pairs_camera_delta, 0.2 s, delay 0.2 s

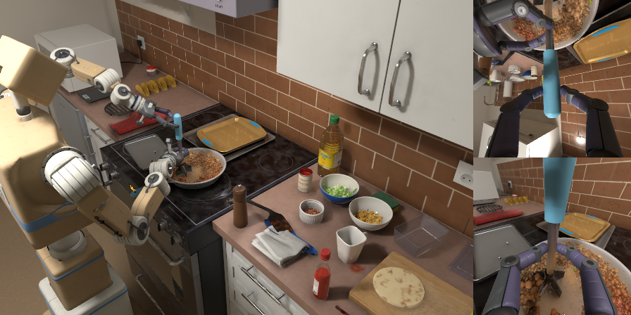R -234 -33 1682, 16 -33 93, 99 6 -14, 8, tips 0 -13 145, 0 12 146. L -240 -138 1621, 84 42 35, -7 -56 83, 22, tips 0 19 145, 0 -20 146. Base. Camera 1946, -3 -83 -56

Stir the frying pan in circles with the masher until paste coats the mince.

R: position x=+65 y=-18 z=+23 rotation rx=+0.0 ry=-0.1 rz=+0.2 grip=-8 thumb thumb_x=+0 thumb_y=+28 thumb_z=-16 index index_x=+0 index_y=-43 index_z=-32 | L: position x=+66 y=-18 z=+23 rotation rx=+0.1 ry=+0.0 rz=+0.0 grip=-15 thumb thumb_x=+0 thumb_y=-30 thumb_z=-16 index index_x=+0 index_y=+44 index_z=-28 | base forward=+0 left=+0 turn_left=+0.0
